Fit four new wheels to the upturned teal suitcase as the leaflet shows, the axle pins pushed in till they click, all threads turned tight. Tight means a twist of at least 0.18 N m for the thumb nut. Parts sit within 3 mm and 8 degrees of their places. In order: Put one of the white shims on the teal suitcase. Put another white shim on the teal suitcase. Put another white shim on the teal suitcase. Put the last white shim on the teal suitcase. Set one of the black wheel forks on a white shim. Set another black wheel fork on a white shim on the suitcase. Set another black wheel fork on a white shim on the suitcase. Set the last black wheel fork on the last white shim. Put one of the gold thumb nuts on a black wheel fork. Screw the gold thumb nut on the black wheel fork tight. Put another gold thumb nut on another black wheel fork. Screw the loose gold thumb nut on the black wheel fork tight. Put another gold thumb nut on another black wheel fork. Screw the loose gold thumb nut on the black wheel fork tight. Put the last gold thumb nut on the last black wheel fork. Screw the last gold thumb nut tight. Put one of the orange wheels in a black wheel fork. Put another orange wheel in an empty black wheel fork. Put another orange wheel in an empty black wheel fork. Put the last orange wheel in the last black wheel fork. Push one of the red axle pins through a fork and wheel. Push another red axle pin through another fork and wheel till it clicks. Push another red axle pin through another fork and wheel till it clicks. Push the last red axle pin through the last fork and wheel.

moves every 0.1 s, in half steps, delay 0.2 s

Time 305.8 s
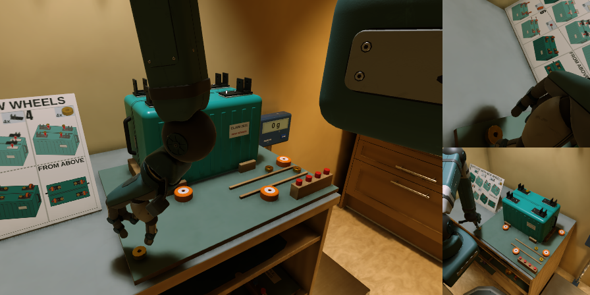C524 R461582335501600502405500531023t515520624i516573625m506543574e486441330

R501534502501500502500
R501536502
R500528500
R500522500
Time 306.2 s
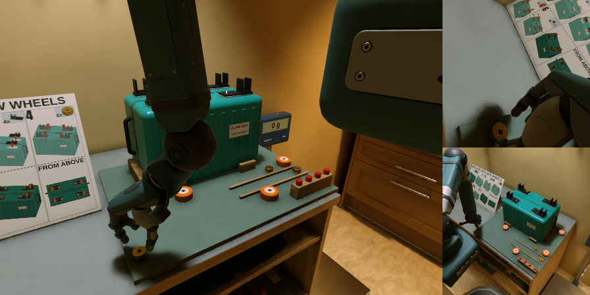C524 R461587336500600502405500531023t515520624i516573625m506543574e484446331

R500518500
hold
hold
hold
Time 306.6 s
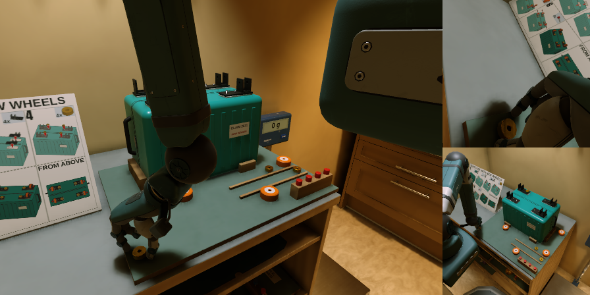C524 R461591336500600502405500531023t515520624i516573625m506543574e484450331

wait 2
Rt500505500i500495500
hold
Ri500495500
Rt500503500i500495500
Rt500503500i500495500
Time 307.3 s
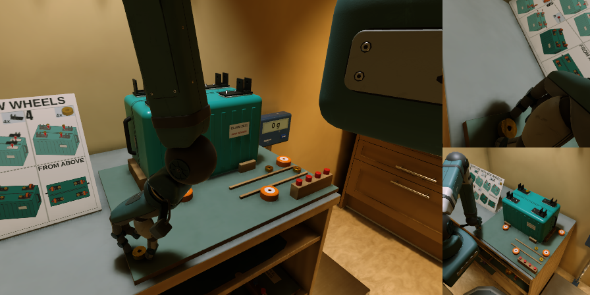C524 R461590336500600502405499531017t515524624i516569626m506543574e484450331

Rt500503500i500495500
Rt500504500i500495500
Rt500499500i500499500
Rt500504499i500495498m500500499
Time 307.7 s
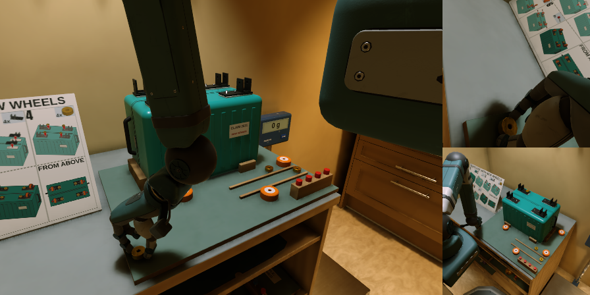C524 R461590336500600502405499531012t515527624i516564626m506543574e484450331

Rt500509498i501490497m500500497
Rt501513497i502487496
Rm500500497
Rt502514496m500500497
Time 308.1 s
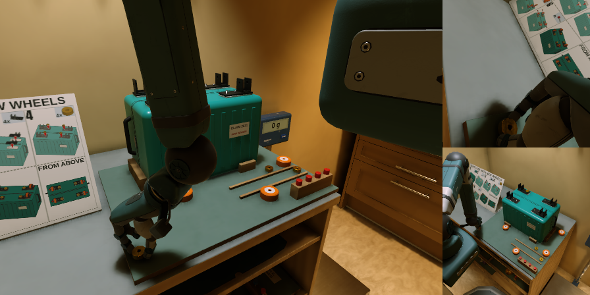C524 R461591336500600502405499531011t515527624i516562625m506544572e484450331

Rm500500497
Rm500500497
Ri501488496m500500497
hold
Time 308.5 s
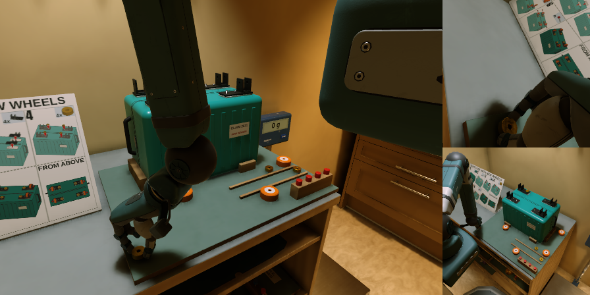C524 R461591336500600502405499531010t515528624i516562625m506544568e484450331

R500492500m500500497
R500480500
R501464504
R504450507500502500500m500501498
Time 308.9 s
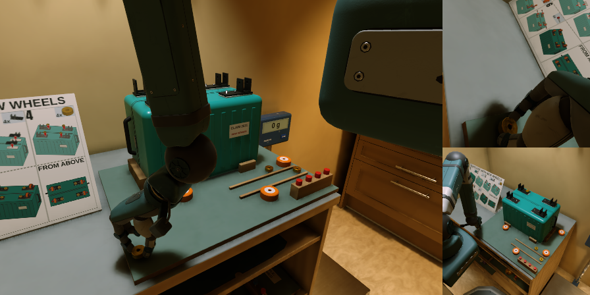C524 R461589336500600502405499531010t515528624i516562625m506544565e484448331

R508436518500506500500
R513428533500510500500
R521424550500514500500
R526422563500518500500
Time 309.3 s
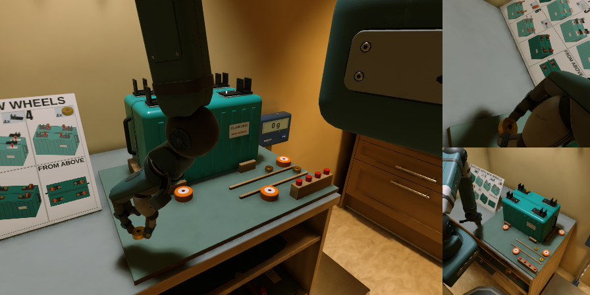C524 R462576339500600503406499534010t515528624i515562625m506545563e488436333

R528422571500520500500
R529426575500522500500
R530430576500522500500
R531432578500522500500
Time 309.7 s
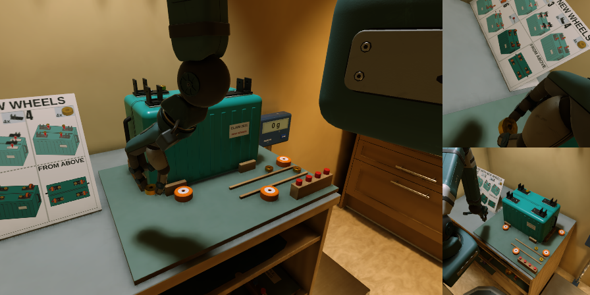C524 R468560353500600502412499547010t515528624i515562625m506545563e500420339

R529432581500522500500
R530432583500520500500
R528434583502520499500
R525434587502520499500
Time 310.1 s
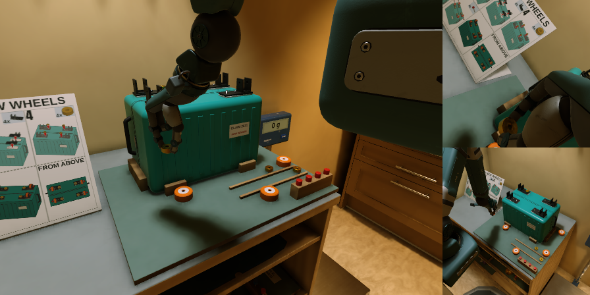C524 R473546369500600502420499561010t515529624i515562625m506545563e513407342

R519436588500518500500
R514438590500516500500
R504444592499514498500
R491450592499510498500
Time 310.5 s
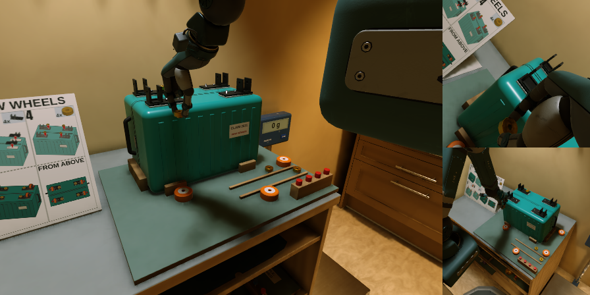C524 R477532387500600502429499571010t515529624i515562625m506545563e524399343

R480458585499508498500
R474464574
R479474549
R489486523
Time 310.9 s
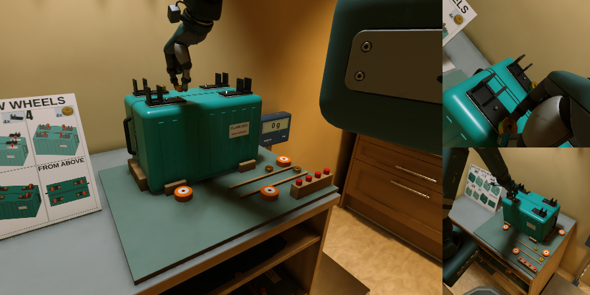C524 R473523404502600501434500575010t515529624i515562625m506545563e527399345

hold
hold
hold
hold
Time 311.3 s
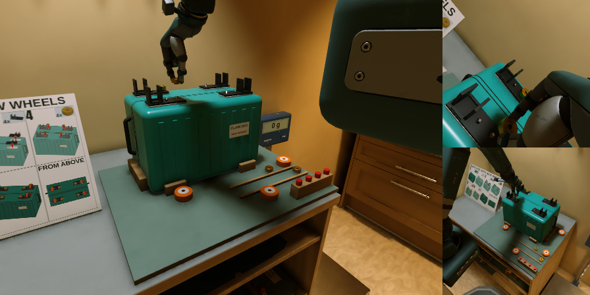C524 R471521407502600502434500575010t515529624i515562625m506545563e527399346

R503514501500502500500
R503528501498502501500
R501530502
R501524502
R500516500
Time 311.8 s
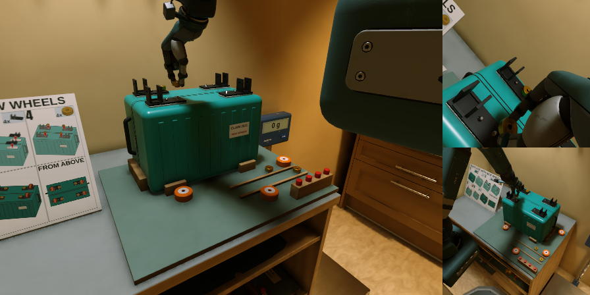C524 R472525407502600501434501576010t515529624i515562625m506545563e526402348

R502512499
R500508500
R500508500
R500508500
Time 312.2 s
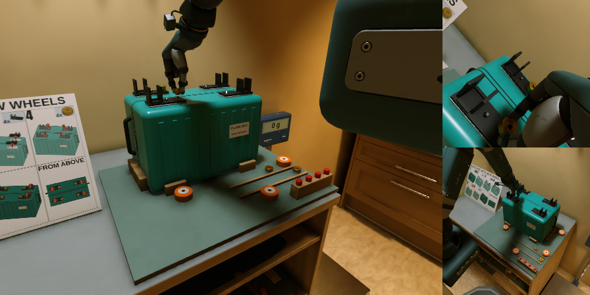C524 R472528408502600501434500576010t515529624i515562625m506545563e525403349

R500508500
hold
Rt501512497i502487496
hold
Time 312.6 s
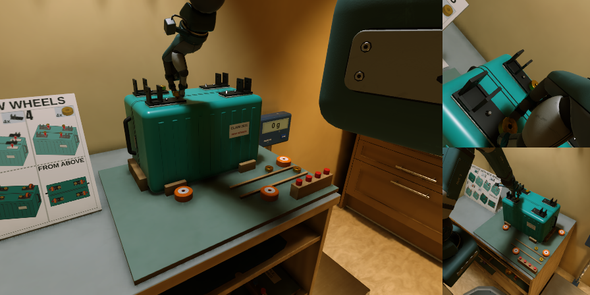C524 R471530408502600501434500576010t516529624i515563625m506545563e524404350

hold
Rt500506499i501493499
Rt500501500i499500500
Rt500498500i500502500
Rt500496500i500504500
Rt500489500i500511500m500500502
Rt500479500i500524499m500499505
Rt500483500i500519499m500500506
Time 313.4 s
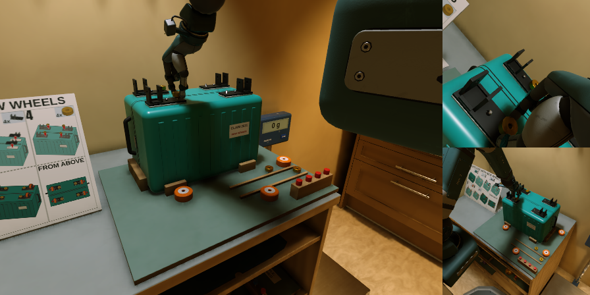C524 R472530408502600501434500576018t515524624i515568626m506545563e524404350

Ri500511500m500500506
Rm500500506
Rm500499505
hold
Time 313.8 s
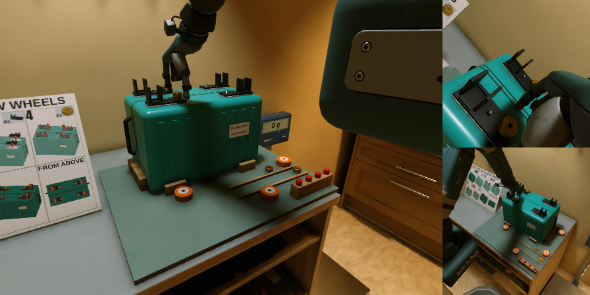C524 R472530408502600501434500576043t515507624i515587626m506544571e524404350

hold
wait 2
R502500499498502501500
R505500496
R508500493497502499500
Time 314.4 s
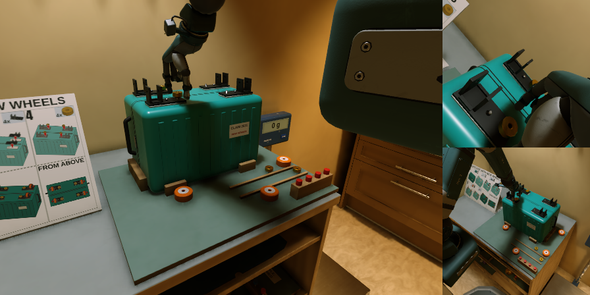C524 R472530408501600500435501576044t515507624i515587626m506543574e524404350

R506500492497502499500
R504500492497502499500
R504500492497502499500
R515500493497504499500
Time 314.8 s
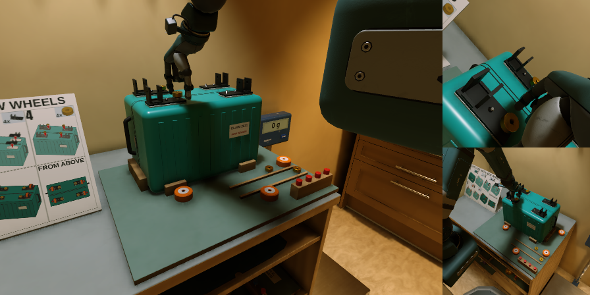C524 R473530406502600499436502577044t515507624i515587626m506543574e525404349

R529502492498504501500
R538500487500504500500
R538500481500504500500
R527500474
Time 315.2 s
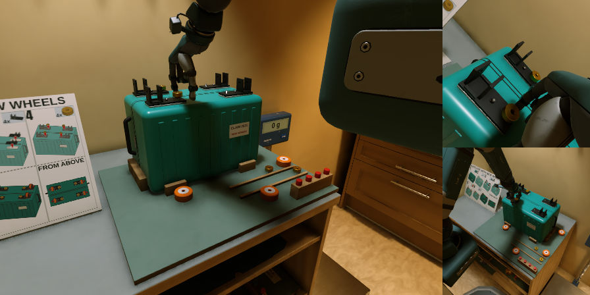C524 R478530404502600498438503578044t515507624i515587626m506543574e527402349

R514500468500498500500
R499500466500494500500
R484502472499492498500i502497500
R470502481499492498500
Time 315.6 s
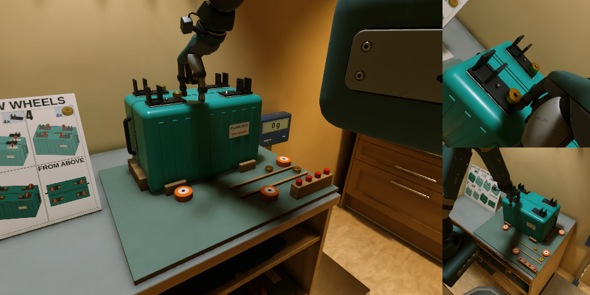C524 R482530399502600498438503578044t515507624i513587625m506543574e528399346

R462502494500492500500
R463502508i503504499
R470500523i502508499
R481500532500502500500i501510500
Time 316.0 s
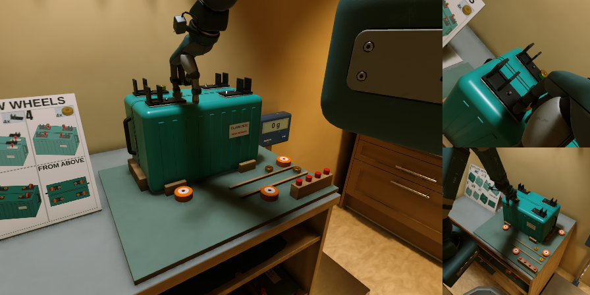C524 R477530396502600498434503575040t515507624i516579625m506543574e526400346

R498500537500504500500i499511500
R515500531500506500500i499508500
R528500520500508500500i497504500
R531500504500506500500i498498500
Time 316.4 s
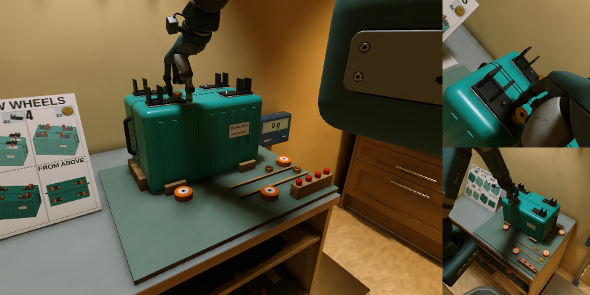C524 R475530403502600498436503577045t515507624i517590625m506543574e525402348

R530500490500504500500i498496500
R523500480i499495500
R513500470500498500500i500494500
R500500468500496500500i501494501
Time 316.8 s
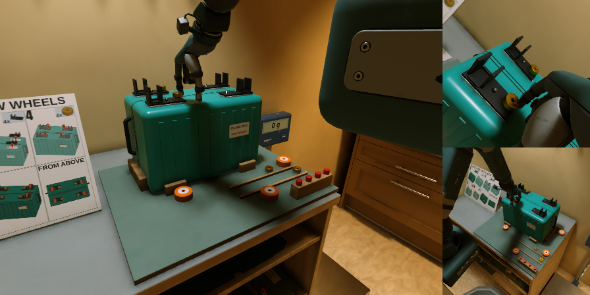C524 R481530402502600497439503579045t515507624i514591625m506543574e528401348

R484500472500492500500
R472502480499492498500i503497501
R464502493500492500500
R463502510i502503500
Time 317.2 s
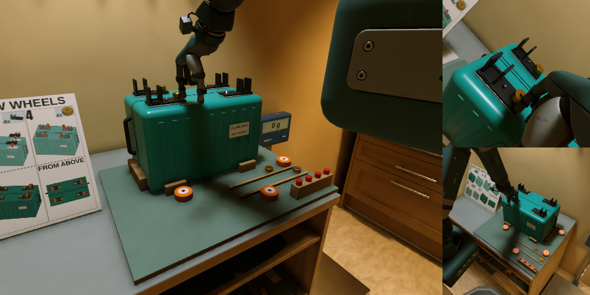C524 R480530396502600498436503577041t515507624i514582626m506543574e527400346

R470500523500498500500i501506500
R481500532500502500500i500510500
R498500537500504500500i499512500
R513500533500506500500i499512499
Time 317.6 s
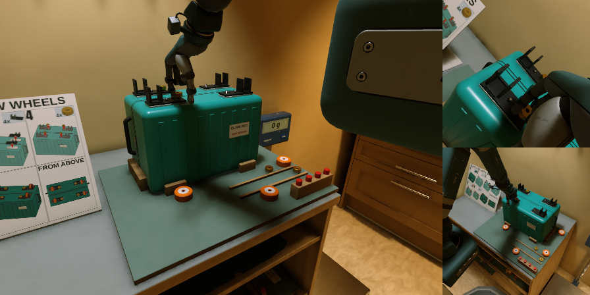C524 R474530399502600498435503576040t515507624i518580626m506543574e525402347

R529500522500508500500i497506499
R534500506500506500500i497501499
R530500490500504500500i498497500
R521500487i500496500
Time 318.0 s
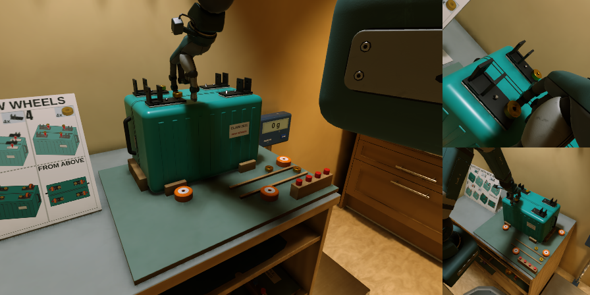C524 R479530403502600497438503578046t515507624i516592625m506543574e527402349

R512500492i501494501
Ri501495501
R500500500i501496501
Ri501496500
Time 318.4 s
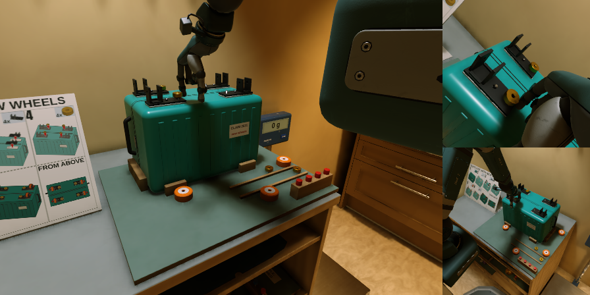C524 R482530402502600497439503579044t515507624i515588625m506543574e528401348

R501500491
R501500478500498500500
R496500470500496500500
R483500470500492500500
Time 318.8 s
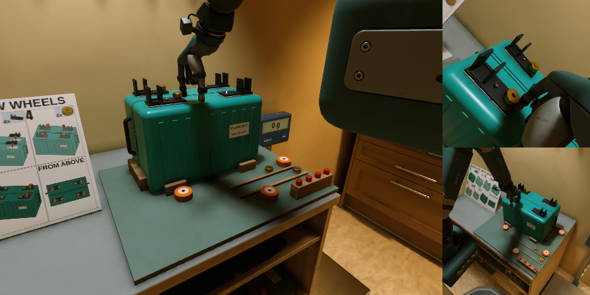C524 R482530400502600497439503579043t515507624i515586625m506543574e528400347

R472500480500492500500
R465500495500492500500i501502500
R465500510i501505500
R470502523i501508500
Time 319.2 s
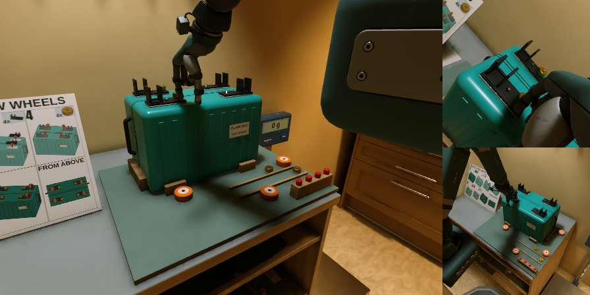C524 R478530396502600498435503576040t515507624i515580625m506543574e526400346

R481502532500502500500i500510500
R498500537500504500500i498511500
R515500533500506500500i498509500
R530500519500508500500i498504500
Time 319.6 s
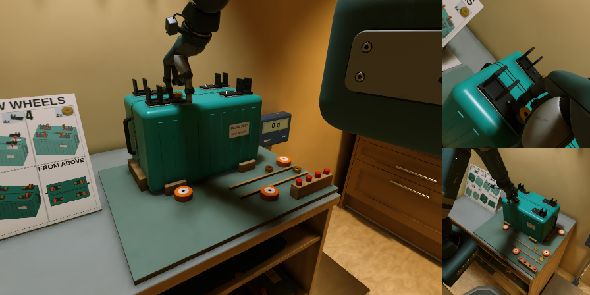C524 R474531401502600498435503576044t515507624i517588626m506543574e525402348

R533500504i499499500
R530500490500504500500i499496500
R523500482i500495500
R514500472500500500500i501494500
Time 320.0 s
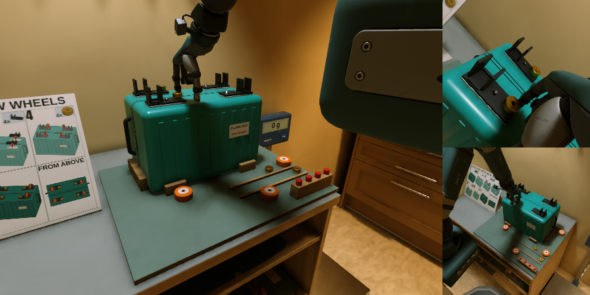C524 R480531403502600497438503579046t515507624i515592625m506543574e527401348

R500498468500496500500i501495500
R483500470500492500500i501495500
R470500481500492500500i502497500
R462502494500492500500
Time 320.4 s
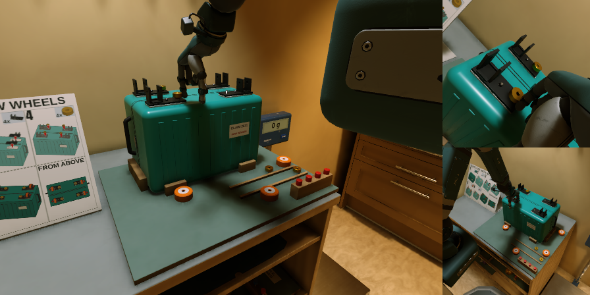C524 R481530397502600497437503578042t515507624i514584625m506543574e528400346

R465502510i502503500
R472502522i501507501
R481500532500502500500i500510501
R496500537500504500500i499513500
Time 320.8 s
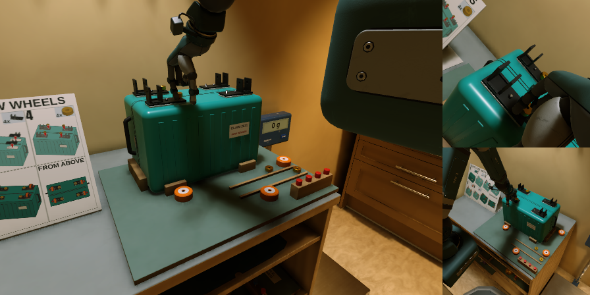C524 R475531397502600498434503575038t515507624i517577625m506543574e525401346

R513500533500506500500i498512499
R531500523500508500500i498507499
R534500507500508500500i498502500
R530500490i499497500
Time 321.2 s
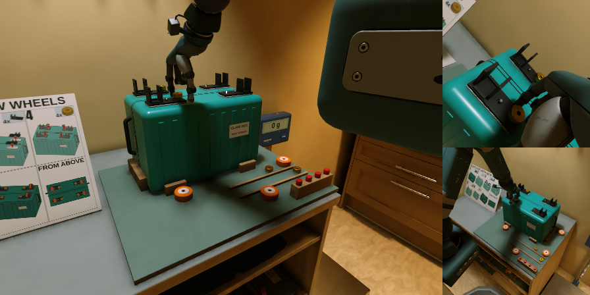C524 R477531404502600497437503578046t515507624i516591625m506543574e526402349

R522500478i499495500
R513500470500498500500i500494500
R500500468500496500500i501494500
R484500472500492500500i502494501
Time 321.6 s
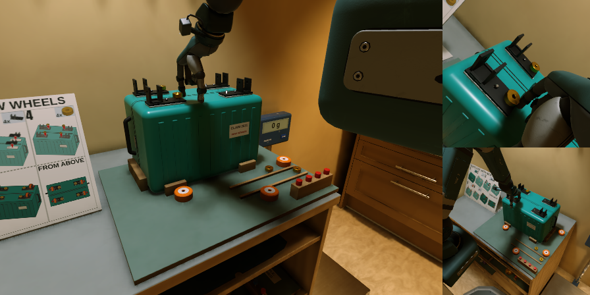C524 R482531400502600497439503579045t515507624i514590625m506543574e528400347

R470502481500492500500
R462502494500492500500
R465502510i502504500
R472502522i501507500
